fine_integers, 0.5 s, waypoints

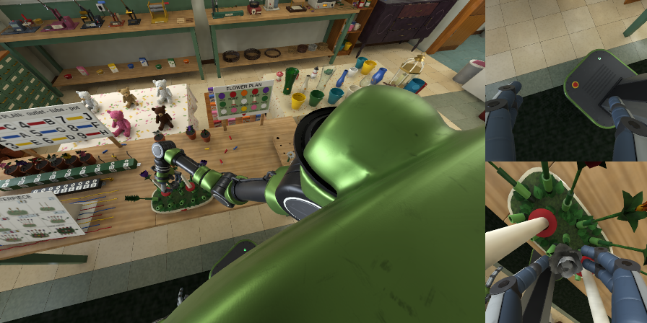R 599 -24 1022, -3 -1 -100, 42 -91 0, 46, tips 0 -32 145, 12 30 146, -12 32 146. L 159 230 706, 30 -34 -89, -78 -62 -3, 126, tips 0 75 145, 12 -74 147, -12 -74 147. Base. Head -42 57. Camera 100 -61 1811, 39 -35 -85, -67 -75 0
59890,-2405,102190,30638,6723,-511,4567,0,-3186,14535,1151,3026,14648,-1152,3155,14616,15926,23042,70626,25954,-12693,6458,12610,0,7517,14544,1152,-7407,14654,-1151,-7407,14654,0,0,0,-7288,9997

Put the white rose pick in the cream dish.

59891,-2401,102105,30614,6721,-462,5965,0,-3831,14550,1151,3838,14664,-1152,3720,14645,15918,23058,70639,25950,-12689,6460,12610,0,7517,14544,1152,-7410,14652,-1152,-7410,14652,-6,-4,-3,-7283,9997
